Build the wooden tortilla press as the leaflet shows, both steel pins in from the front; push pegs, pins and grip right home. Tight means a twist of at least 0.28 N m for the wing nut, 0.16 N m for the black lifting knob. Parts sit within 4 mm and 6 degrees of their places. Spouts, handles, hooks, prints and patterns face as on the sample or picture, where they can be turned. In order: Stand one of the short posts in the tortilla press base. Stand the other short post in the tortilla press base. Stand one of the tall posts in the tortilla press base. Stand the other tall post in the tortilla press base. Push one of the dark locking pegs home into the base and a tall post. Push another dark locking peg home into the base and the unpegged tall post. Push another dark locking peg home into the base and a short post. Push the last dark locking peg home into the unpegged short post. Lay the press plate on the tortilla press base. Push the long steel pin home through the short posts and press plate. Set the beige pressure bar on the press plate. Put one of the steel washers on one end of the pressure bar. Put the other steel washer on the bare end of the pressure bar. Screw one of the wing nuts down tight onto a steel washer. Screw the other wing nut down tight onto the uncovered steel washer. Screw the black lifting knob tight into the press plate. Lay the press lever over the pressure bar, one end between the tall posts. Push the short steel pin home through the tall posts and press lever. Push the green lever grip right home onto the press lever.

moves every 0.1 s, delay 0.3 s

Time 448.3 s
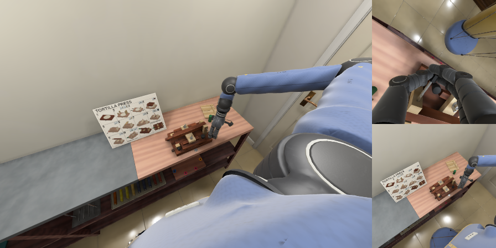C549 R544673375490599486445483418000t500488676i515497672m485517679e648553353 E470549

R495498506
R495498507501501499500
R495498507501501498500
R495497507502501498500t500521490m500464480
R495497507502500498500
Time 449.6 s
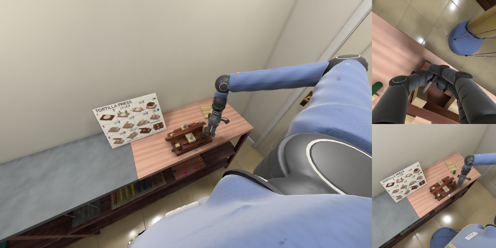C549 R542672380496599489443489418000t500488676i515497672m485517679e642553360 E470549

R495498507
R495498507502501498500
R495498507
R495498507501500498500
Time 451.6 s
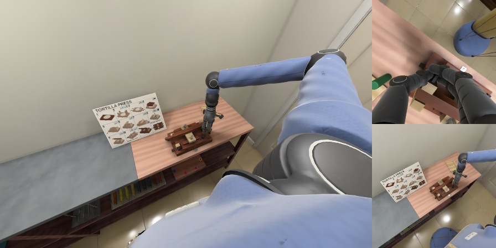C549 R537672390504600491443495418000t500489676i515497672m485518679e631552370 E470549

hold
hold
hold
hold
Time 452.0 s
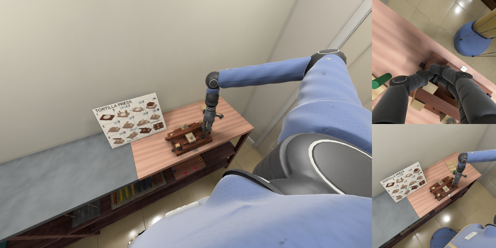C549 R537672389504600492443495418000t500490675i515498672m485519679e631552369 E470549

R501498497501500500500
R502498496
hold
R500498497
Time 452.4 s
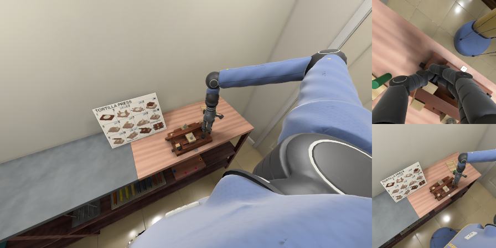C549 R537672389504600492443496418000t500489675i515498672m485519679e631552369 E470549

hold
hold
Rt500519490i500493496m500476491
Rt500507497i500497499m500492498
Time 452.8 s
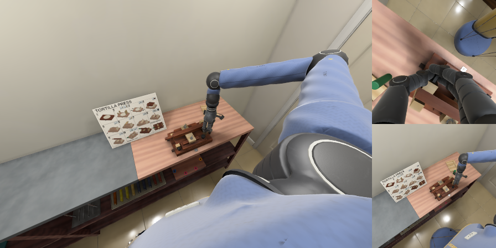C549 R538672388504600493443496418000t500489675i515498672m485519679e632552368 E470549

Rt500499500i500501500m500501500
Rt500498500i500502500m500502500
Rt500497499i500503500m500503499
Rt500496499i500505500m500503499
Rt500492501i500517504m500506499
Rt500492501i500518504m500504499
Rt500494501i500515504m500500499
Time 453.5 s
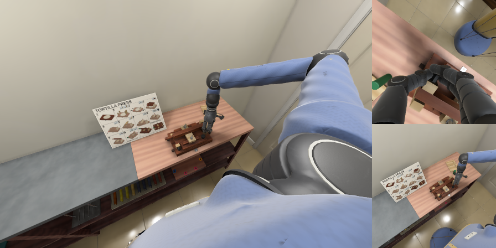C549 R538672388504600493443496418003t500486675i515500672m485523679e632552368 E470549

Rt500497501i500509503m500496500
R500497498i500505502m500496500
R502491494i500503501
R504485489
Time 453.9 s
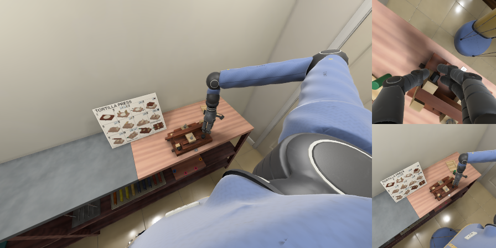C549 R538672388504600493443496418022t500478676i515518677m485526678e632552368 E470549

R504482490
R501483495e506492495
R499489498e502493500
Re500497500
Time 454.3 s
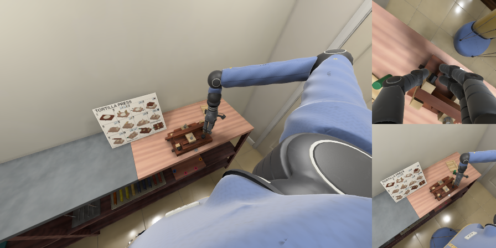C549 R539669386504600493443496418023t500477677i515521678m485523678e634552366 E470549

hold
R500498498
R501498499501501501500t500496500i500505500m500504500
R504495506506503504500t500491500i500509500m500508500
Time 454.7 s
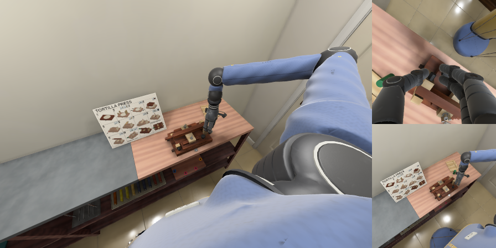C549 R539665386504600493443496418023t500477677i515522678m485522678e635549366 E470549

R507492514511504508500
R511490520516506512500i500505500m500505500
R513490525519508514500
R514492527521508516500
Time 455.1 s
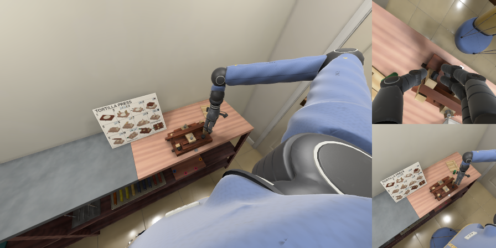C549 R540664388500600499441499420034t500471677i515527678m485527678e638549363 E470549

R513495529521508518500
R513499528520507518500e542508433
R512505525518506517500e532507442
R511510522516506516500e524505454
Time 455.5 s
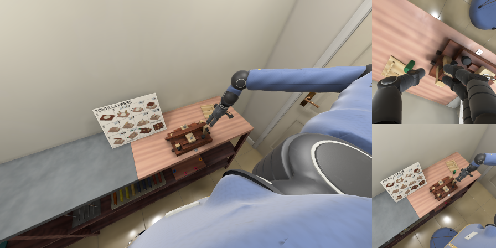C549 R545661401481594527431507428040t500468677i515531678m485531678e656552342 E470549

R510513521515505515500e517504466
R510520519514504514500
R510525517513504513500
R509529516512504513500
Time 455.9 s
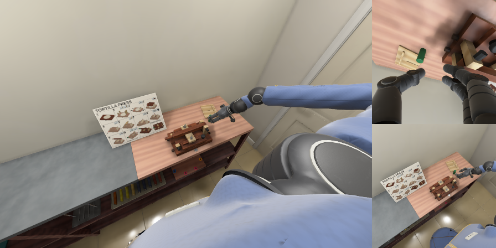C549 R550663413465578551423507437040t500468677i515531678m485531678e669554320 E470549

R508532516512503512500
R508533515511503511500
R505527512509502509500
R501519510506501506500
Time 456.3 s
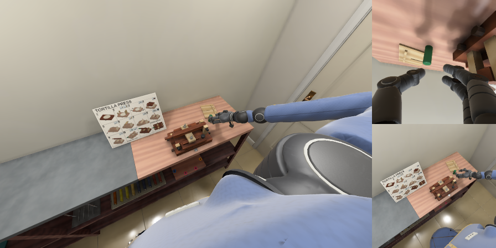C549 R554673421456563564419503442040t500468677i515531678m485531678e669555320 E470549

R499510504504501503500
hold
hold
R499498499500500500500
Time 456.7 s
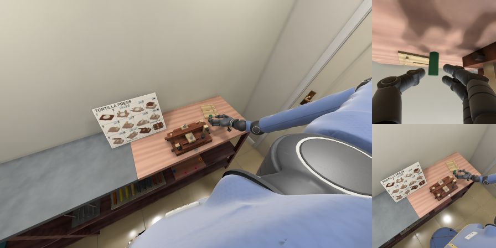C549 R556685427451548573417500444040t500468677i515531678m485531678e661558334 E470549

hold
hold
hold
hold
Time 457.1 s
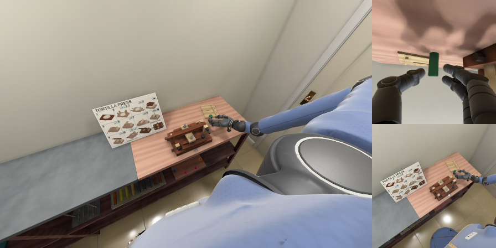C549 R556686428451547573417500444040t500468677i515531678m485531678e660558336 E470549

R496501506
R492503513
R490505515e488507515
R491506512e491510510
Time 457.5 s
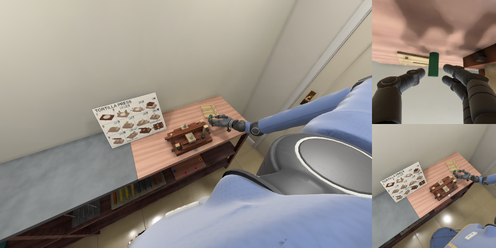C549 R556686428451547573417500444040t500468677i515531678m485531678e660558336 E470549

R495504506e494507507
hold
R499496499501500500500
Rt500504500i500496500m500495500
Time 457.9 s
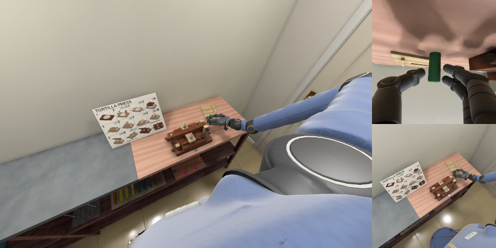C549 R552689434451547573417500444040t500468677i515531678m485531678e656561341 E470549

Rt500505500i500495500
Rt500505500i500495500m500495500
Rt500505500i500495500m500495500
Rt500505500i500495500m500495500
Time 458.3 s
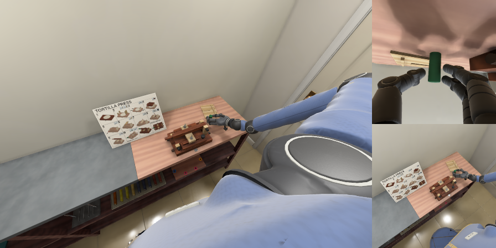C549 R552689434451547573417500444036t500470677i515529678m485529678e655562342 E470549

Rt500505500i500495500m500495500
Rt500500501i500495500m500494500
Rt500503499i500498499m500497499
Rt500509497i500495498m500494498
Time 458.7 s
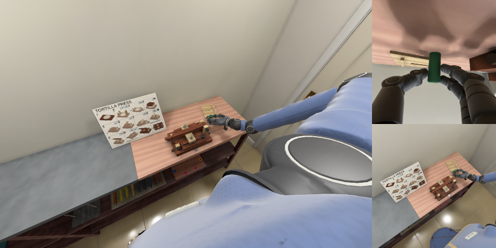C549 R552689434451547573417500444025t500476677i515523678m485523678e655562342 E470549

Rt500515494i500492496m500492496
Ri500491496m500491496
Rt500514495i500489497m500489496
Ri500489497
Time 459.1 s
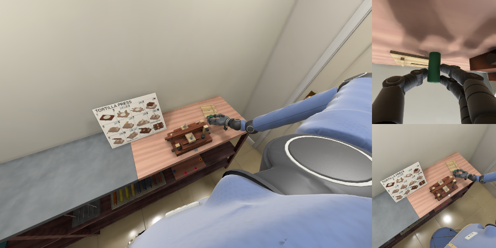C549 R552689434451547573417500444023t500477677i515522678m485521678e655562342 E470549

hold
hold
R499488498
R498475497500500499500
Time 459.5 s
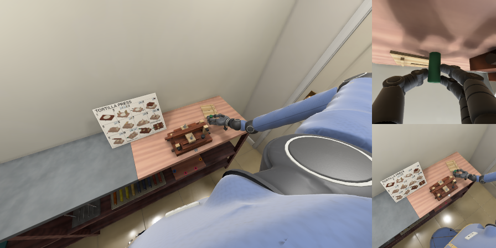C549 R552689434451547573417500444021t500478676i515522678m485521678e655562342 E470549

R494466494500499496500
R488461491500498494500
R484454489500498492500
R482452487499498490500
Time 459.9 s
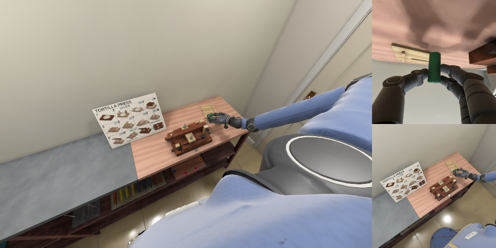C549 R551683434451548573417501444021t500478676i515522678m485521678e658560339 E470549

R478453486499497489500
R474456483499496487500
R468464480498495484500
R464472477498494482500
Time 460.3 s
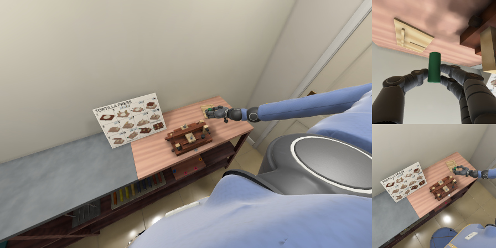C549 R544663429456554572420512442021t500478676i515522678m485521678e664554329 E470549

R462482476498494482500
R463491476497494482500
R464495477497494483500
R468498478496494484500e455500555
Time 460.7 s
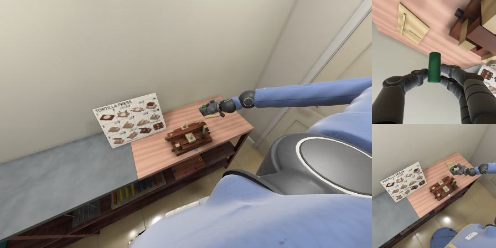C549 R530649421465565567430529435021t500478676i515522678m485521678e663553332 E470549

R471499480496495485500e449496556
R471498481497495486500e443492555
R471499481496495486500
R472498482496495486500
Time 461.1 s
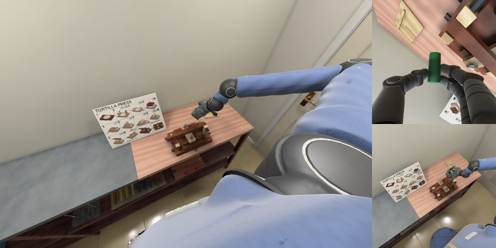C549 R516648411476575561445541427021t500478676i515522678m485521678e648554353 E470549

R471498482496495486500
R473500481496495486500
R474500482496495487500e432477533
R475500482496496488500e433463527
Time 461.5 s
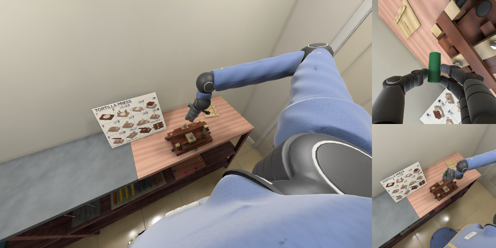C549 R504646403485582556461547421021t500478676i515522678m485521678e622549376 E470549

R474498482496495488500e431456521
R473499481495494487500e430460516
R472499481494494487500e432467511
R471498480494494487500e433472507
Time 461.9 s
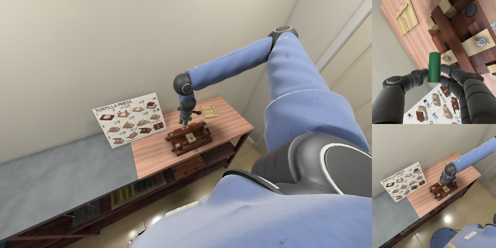C549 R493648396496586551476548416021t500478676i515522678m485521678e592539391 E470549

R469499479493493487500e433476502
R466499478493492486500e431480499
R464499476492492485500e430484496
R461500474491491485500e430489492
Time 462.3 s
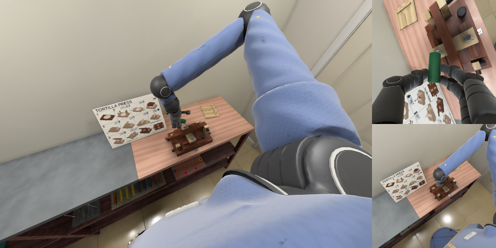C549 R482648387508590544494544410021t500478676i515522678m485521678e560523397 E470549

R459504473490490485500e430494489
R459512473489490485500e430504487
R461521474489491485500e431509485
R468529478490492488500e433504479
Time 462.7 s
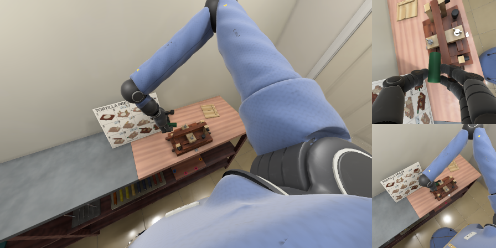C549 R466648377523591534516531406021t500478676i515522678m485521678e528515395 E470549

R474533482492493491500e441505478
R480533486493494493500e449505478
R485532489494495494500e460512483
R495524495496497497500e480516493
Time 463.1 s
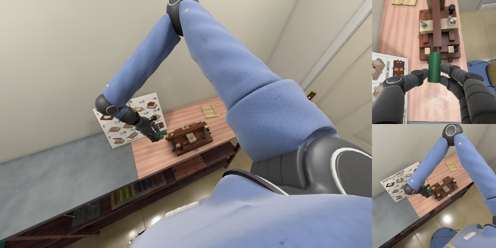C549 R451660367538589524533511406021t500478676i515522678m485521678e496516387 E470549

R504517499498499499500
R505507501
R502501500
hold
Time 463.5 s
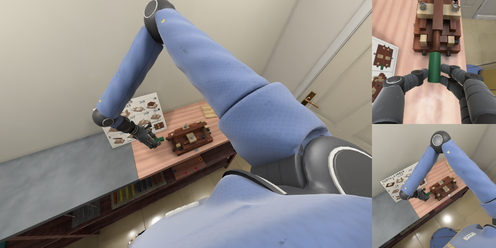C549 R446672364544588520539501408021t500478676i515522678m485521678e478520380 E470549

hold
R499498496500499499500
R500498495501499498500
hold
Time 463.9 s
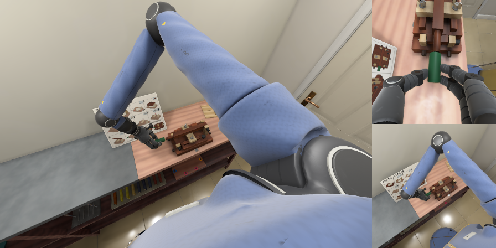C549 R447674364544588519539500408021t500478676i515522678m485521678e478522381 E470549

hold
hold
hold
hold
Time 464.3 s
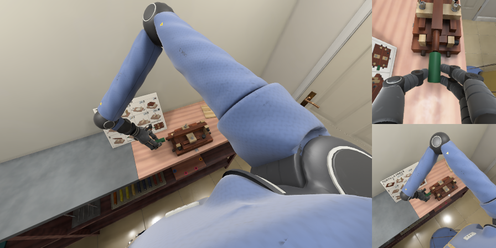C549 R447674363545587520540500408021t500478676i515522678m485521678e476522380 E470549

R501499499
R502499500500501499500
R504499500
R504499500
R504499501
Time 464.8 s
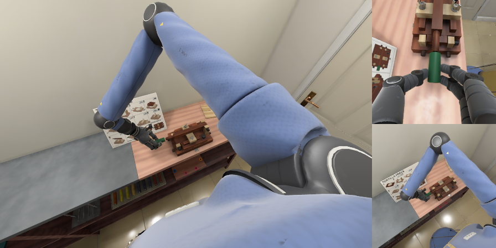C549 R447674363545587520540500408021t500478676i515522678m485521678e476522380 E470549

R504499501
R504499500500500499500
R504499500
R504499500
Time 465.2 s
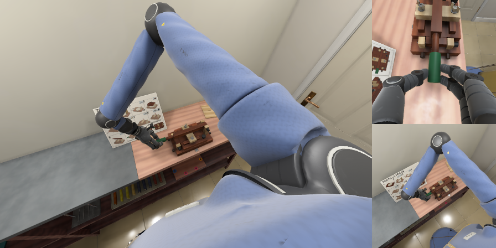C549 R449674364546587520539500408021t500478676i515522678m485521678e478522381 E470549

R505499501
R505499501i500488496m500490497
R505498501
R505498501
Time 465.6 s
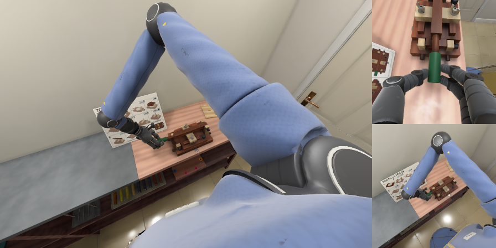C549 R451674365546586519539499408021t500478676i515522678m485521678e479522381 E470549

R503499500
hold
hold
R506499501t500516494i500486495m500487496
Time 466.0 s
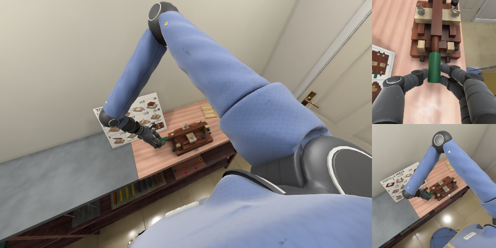C549 R452674365546586519539500408021t500478676i515522678m485521678e480522382 E470549

R512499503t500525489i500478492m500480493
R514499505t500529486i500476490m500477491
R514499505i500476490
R514499505
